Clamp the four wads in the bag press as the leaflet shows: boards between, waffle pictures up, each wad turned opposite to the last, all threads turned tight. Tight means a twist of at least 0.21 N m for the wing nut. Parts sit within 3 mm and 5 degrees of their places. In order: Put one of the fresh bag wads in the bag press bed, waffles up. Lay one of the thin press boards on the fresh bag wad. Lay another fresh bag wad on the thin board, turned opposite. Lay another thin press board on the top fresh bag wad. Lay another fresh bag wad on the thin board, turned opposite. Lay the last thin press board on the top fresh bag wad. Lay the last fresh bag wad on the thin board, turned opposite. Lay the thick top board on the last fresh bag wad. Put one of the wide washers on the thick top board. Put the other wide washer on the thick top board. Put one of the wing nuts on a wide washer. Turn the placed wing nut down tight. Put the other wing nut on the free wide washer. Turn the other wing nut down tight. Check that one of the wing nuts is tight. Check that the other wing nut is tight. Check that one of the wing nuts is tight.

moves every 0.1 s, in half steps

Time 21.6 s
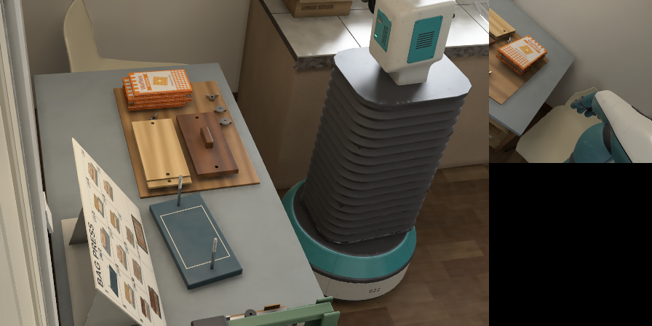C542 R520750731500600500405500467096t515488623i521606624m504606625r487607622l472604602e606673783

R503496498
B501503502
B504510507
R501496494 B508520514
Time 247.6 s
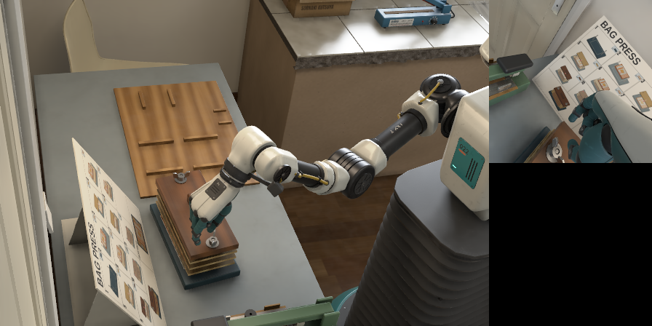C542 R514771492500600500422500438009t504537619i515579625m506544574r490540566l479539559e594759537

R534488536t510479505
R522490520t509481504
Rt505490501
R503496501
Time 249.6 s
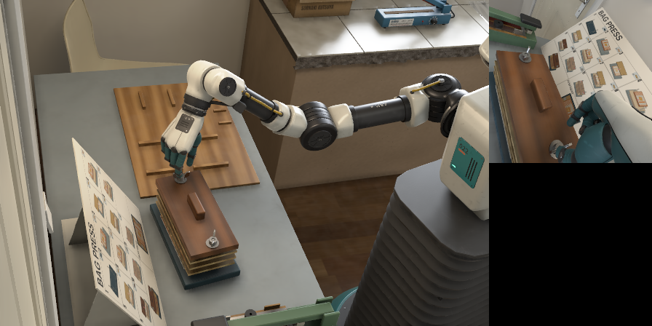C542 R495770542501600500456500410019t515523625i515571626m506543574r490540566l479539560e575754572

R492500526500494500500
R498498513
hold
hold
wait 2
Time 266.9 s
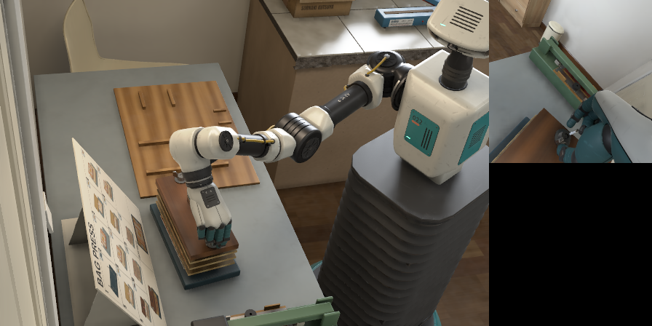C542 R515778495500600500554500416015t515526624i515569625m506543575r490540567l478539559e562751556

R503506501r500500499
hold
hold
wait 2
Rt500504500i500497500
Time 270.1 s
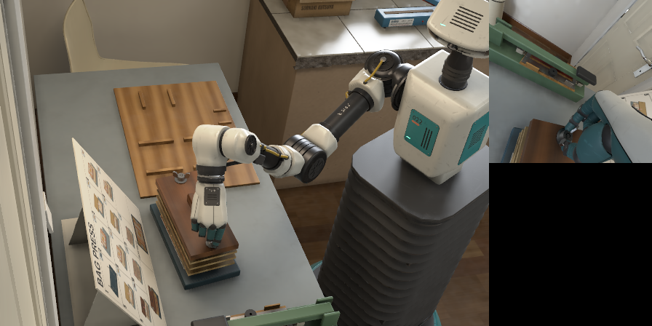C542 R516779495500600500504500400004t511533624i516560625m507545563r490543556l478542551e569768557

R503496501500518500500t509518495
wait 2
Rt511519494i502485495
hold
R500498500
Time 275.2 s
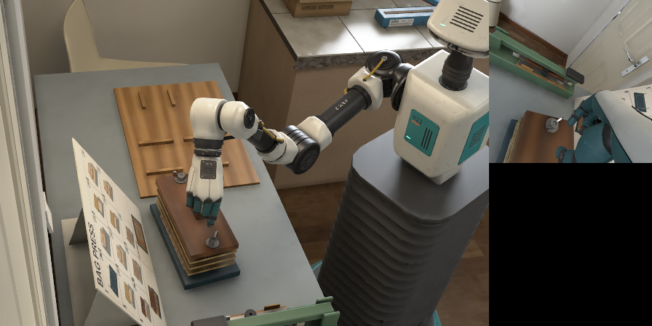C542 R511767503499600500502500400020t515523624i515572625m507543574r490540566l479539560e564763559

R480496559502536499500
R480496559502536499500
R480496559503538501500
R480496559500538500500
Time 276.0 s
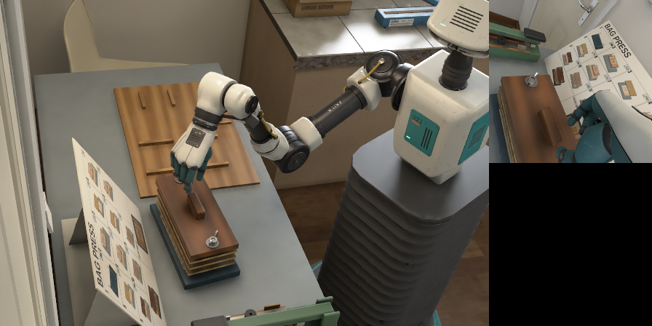C542 R501767528500600500452500412020t515523624i515572625m507543574r490540566l479539560e560775572

R477500561500536500500
R479502558501536502500
R482500554501534502500
R485500544500528500500
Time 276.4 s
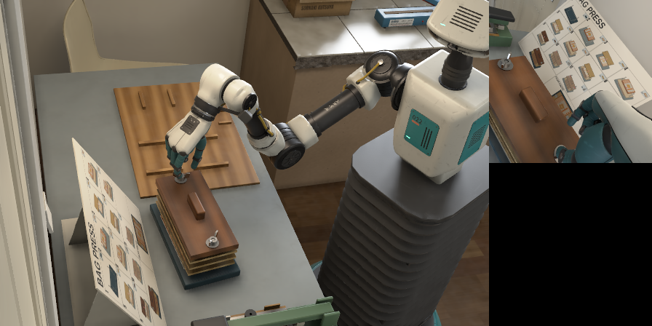C542 R497768539500600500432500427020t515523624i515572625m507543574r490540566l479539560e559778579

R487500536500522500500
R491500527502518499500
R494498520502514499500
R498496513
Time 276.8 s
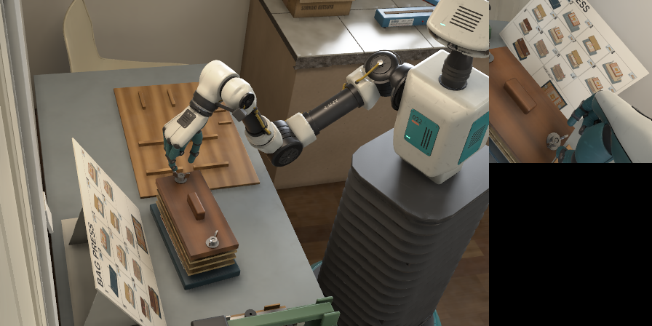C542 R494768544501600500424501435020t515523624i515572625m507543574r490540566l479539560e558779583

hold
hold
hold
R502512499t500501500
R502526499499500503500t501507499i501494499m500500499r500500499l500500499
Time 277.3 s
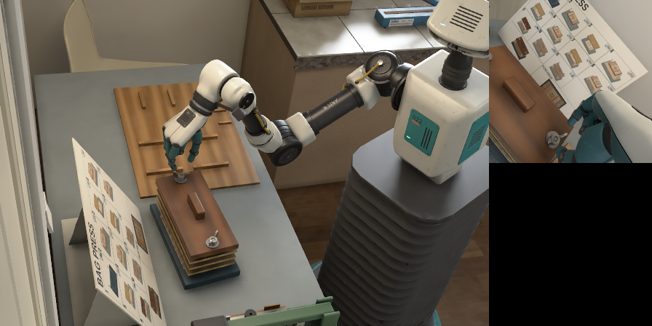C542 R494769545501600500424501435020t515523624i515572625m507543574r490540566l479539560e558780584

R502534499t500501500i500499500m500500501r500500501l500500499
R502528499t500507499i500494499m500500499r500500499
R503524501t500499501i499500501m500500501r500500501l500500501
R503518501t500503500i500498500r500501500l500501500
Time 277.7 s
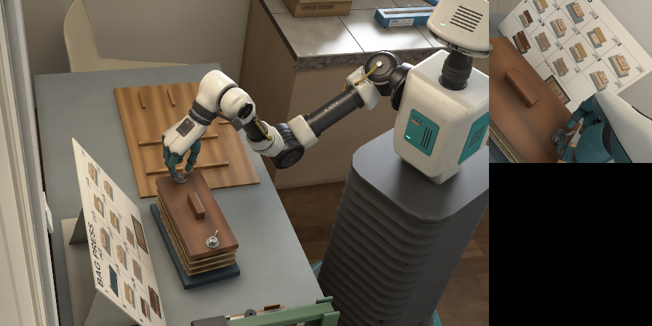C542 R494776544500600500424500435012t515528624i515567625m507543573r490540566l479539559e560784586

R503514501t500498501i500503501r500500501l500500501
R502510499t500498500i500501500
hold
hold
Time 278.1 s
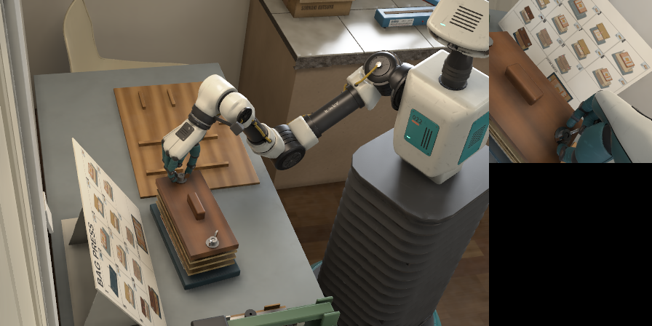C542 R494779545500600500424500435015t515526624i515569625m507543574r490540566l479539560e561786587

hold
Ri500499500
hold
Rt500505500i500496500
hold
Ri500496500
Rt500504500i500496500
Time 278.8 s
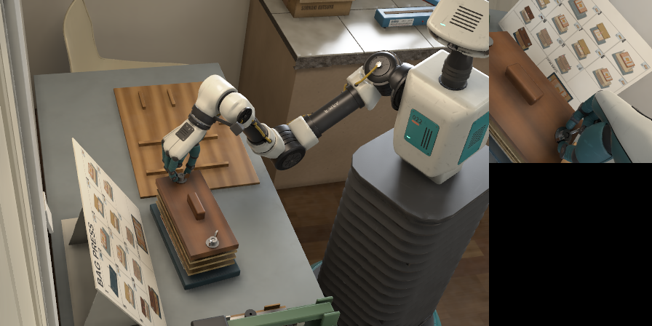C542 R494779544500600500424500435009t515530624i516565625m507543574r490540567l479539560e561786587

Ri500496500
Rt500504500i500496500
Rt500500499i500499500
Rt501506498i501494498m500500499r500500499l500500499
Rt501513496i502488496m500500497r500500497l501500497
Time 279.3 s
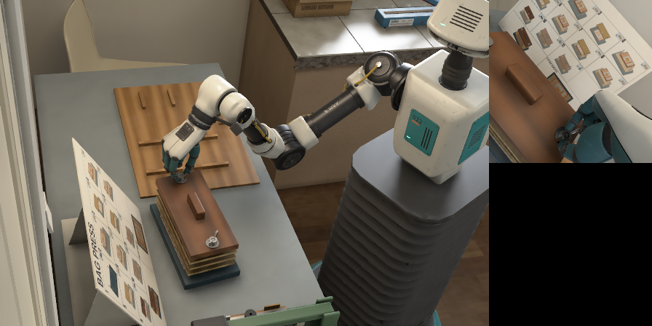C542 R494779544500600500424500435005t515532624i516561625m507543574r490540566l478539559e561786587

Rt501517495i502484494
Rm500500497r500500497l501501497
Rm500500497r500500497l501500497
Rm500500497r500500497l500500498
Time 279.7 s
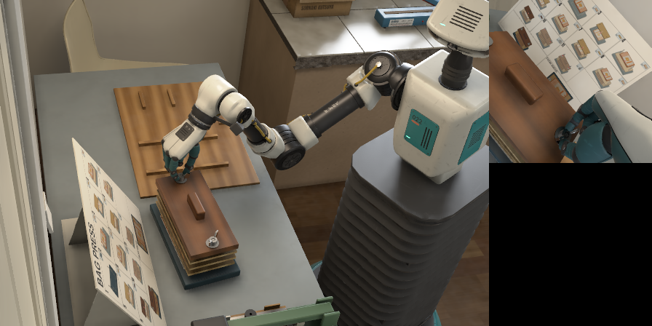C542 R494779545500600500424500435004t515533624i516561625m507543570r490540562l479539555e561786587

Rt501511497i502490497m500500497r500500497l500500498
Rt501506498i501494498m500500497r500500497l500500498
Rm500500497l500501498
Rm500500497r500501498l500501498
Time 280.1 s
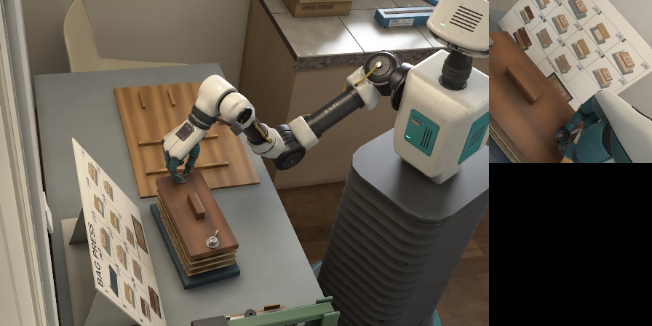C542 R494779545500600500424500435005t515532624i516561625m507544566r490540559l479540553e561786587

R504496500500510500500m500501498
R504496500500524500500
R503496498500536500500t501508498m500501499r499501499l500501499
R503496498500540500500
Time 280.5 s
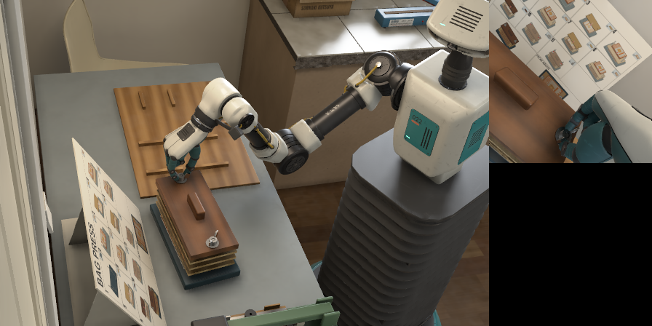C542 R494779544500600500414500450005t514533624i516561625m507545564r490541557l478541552e563787584

R503496501501542502500i501492498r500501499
R503496501501542502500t503510497i501491497m500500499r500502499
R503496501501542502500t504508498i501492498
R503496501500540500500t506510497i501491497
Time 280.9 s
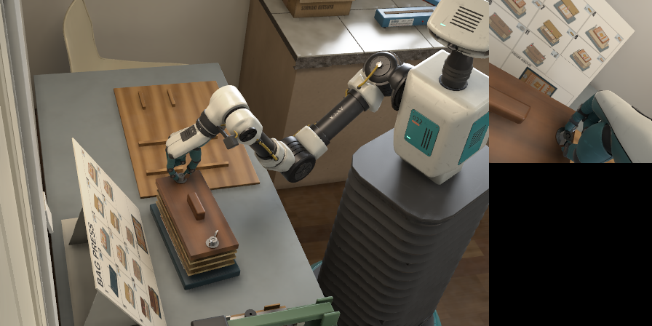C542 R494779544500600500403500476005t510533623i517560625m507545563r490543556l478541551e567787577

R501496502500540500500t508512497i501490497
R502496503502542499500t510514496i501488496
R502496503503534501500t513516496i501487496
R502496503503520501500t515517495i500487495
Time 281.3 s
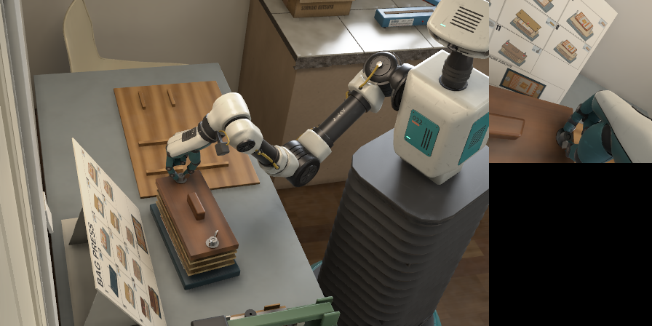C542 R494779544500600500400500499002t507534623i518559625m507545563r490543556l478541551e569785571

R505496504t517516495i500487495
Rt516517495
hold
R503496505500500500500t512512497i500490497
R504496507500488500500t505504499i500496499
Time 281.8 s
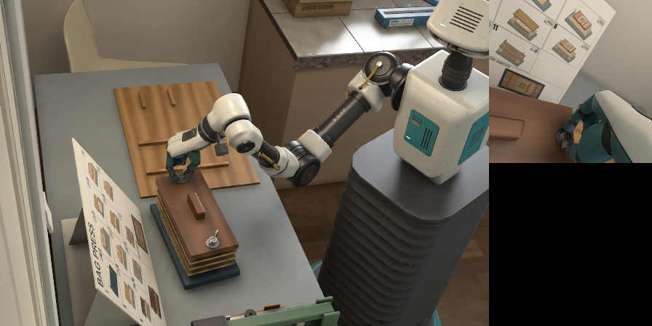C542 R494779544500600500400500499002t507535623i518559625m507545563r490543556l478541551e569785571

R504496510502474499500t501499500i500501500
R504496510502466499500t500497500i499503500
R504496510502462499500t500495500i500504500
R503496508500460500500t503482501i498518500m500499505r500499502l500500503
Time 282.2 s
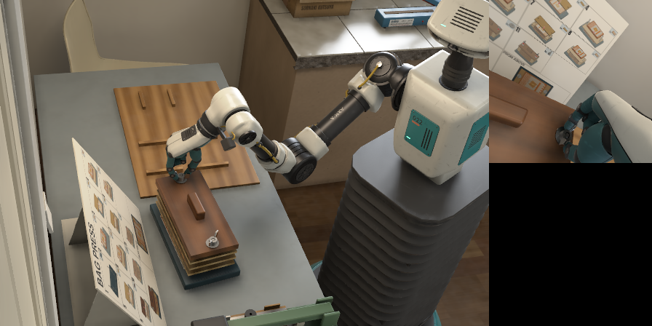C542 R494779544500600500403500478007t507531623i518562625m507545563r490543556l478541551e567786576

R501496506500458500500t505483501i497522499m500498507r500498506l500499503
R501496502500458500500t506488501i497521499m499498507r500499504l501498506
R503496498500460500500i498507499m499500506
R505488497500474500500i499497501r500500502l500500503
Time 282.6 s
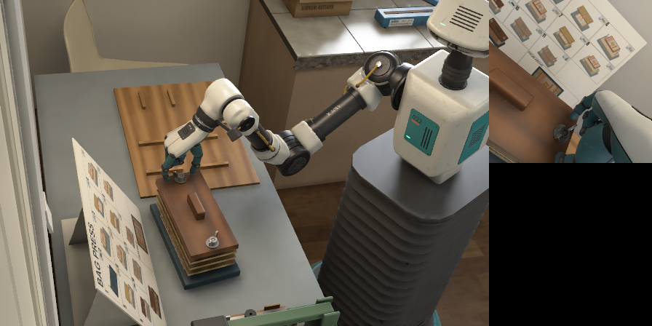C542 R494779546500600501412501452034t513515624i515585624m506543571r490541561l479539557e563787583

R503478498498488501500t501500500i500494501m500501503l500500502
R503464498498494501500t501500500r500500502
R503456501500494500500r500500502
R503444501500494500500r500500502l500500501
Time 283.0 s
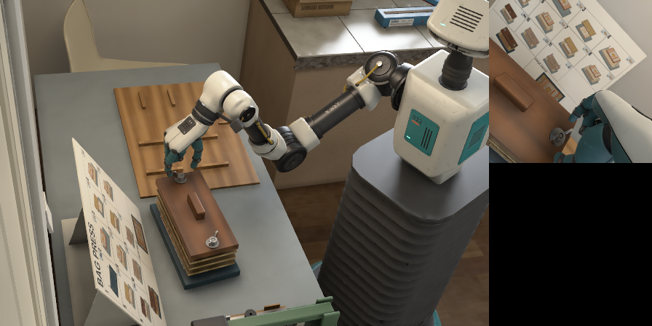C542 R494773545500600500416500445032t515515624i515579625m506544574r490541564l478539559e561783583

R503436501500494500500
R503434501r500499501
R503438501r500499501
R502448499
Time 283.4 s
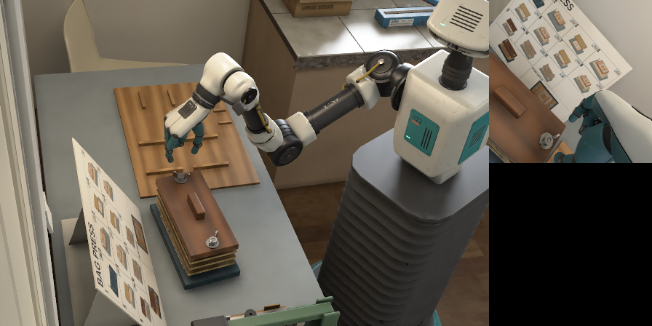C542 R494761545500600500418500443032t515515624i515579625m506544574r490540565l478539559e557775580

R503460498
R503476498
hold
hold
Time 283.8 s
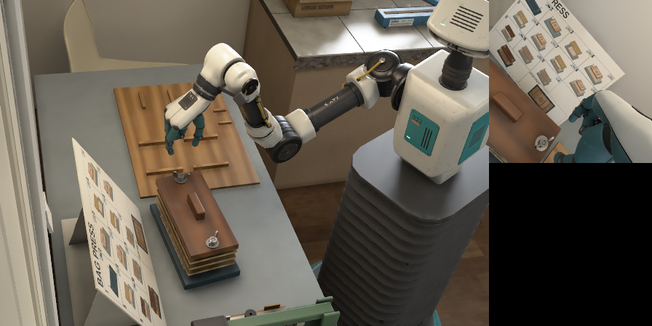C542 R494756545500600500418500443032t515515624i515579625m506544574r490540566l478539560e555771578

R503496501
hold
B496500500
B485500500
B470500500
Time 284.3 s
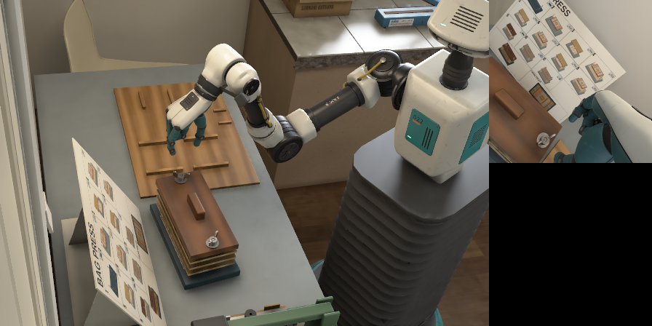C542 R496757547501600501418501443032t515515624i515579625m506544574r490540566l478539560e557771580

B457500500
B448500499
B444500499
B448500500
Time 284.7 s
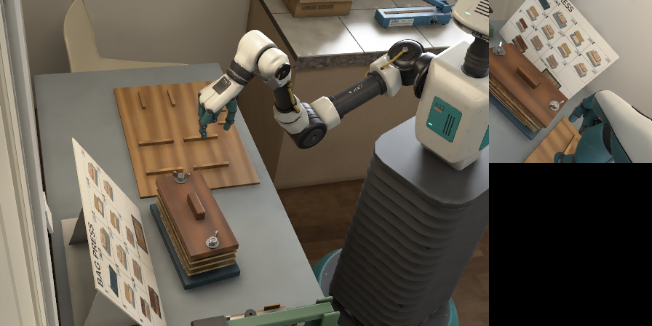C542 R515756564500600500418500443032t515515624i515579625m506544574r490540566l478539560e573772594

B456500500
B469500500
B484500500
hold
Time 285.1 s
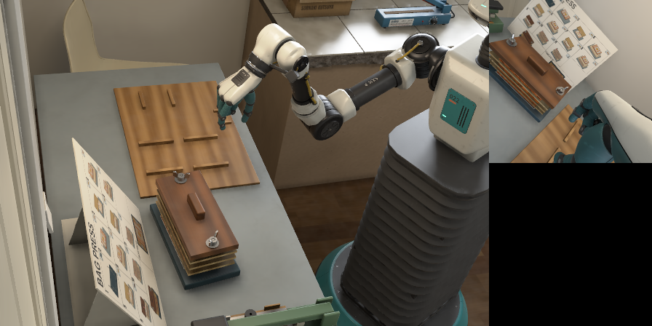C542 R523756571500600500418500443032t515515624i515579625m506544574r490540566l478539560e584771603

hold
hold
hold
hold
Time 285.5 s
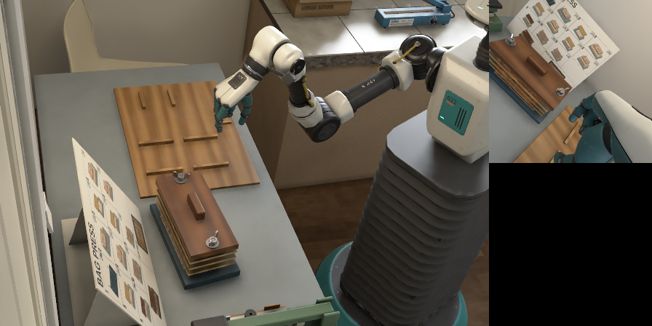C542 R522756570500600500418500443032t515515624i515579625m506544574r490540566l478539560e584771603

hold
hold
hold
hold
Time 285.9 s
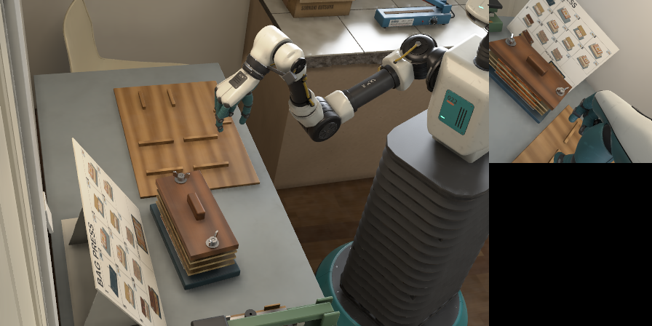C542 R522756570500600500418500443032t515515624i515579625m506544574r490540566l478539560e584771603

hold
hold
hold
hold
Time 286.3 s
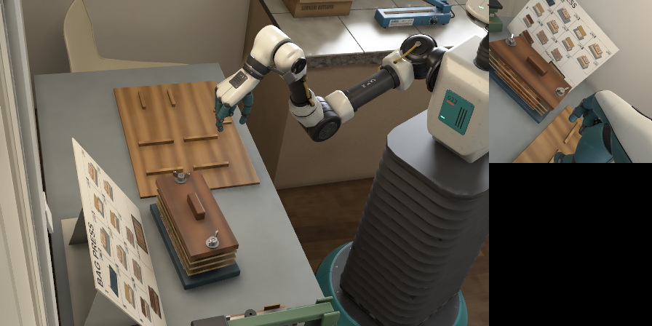C542 R522756570500600500418500443032t515515624i515579625m506544574r490540566l478539560e584771603

hold
hold
hold
hold
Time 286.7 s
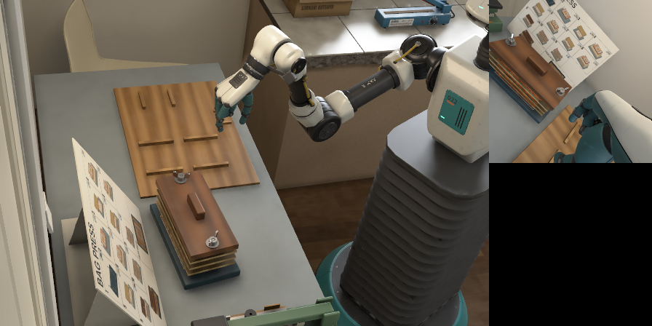C542 R522756570500600500418500443032t515515624i515579625m506544574r490540566l478539560e584771603

done
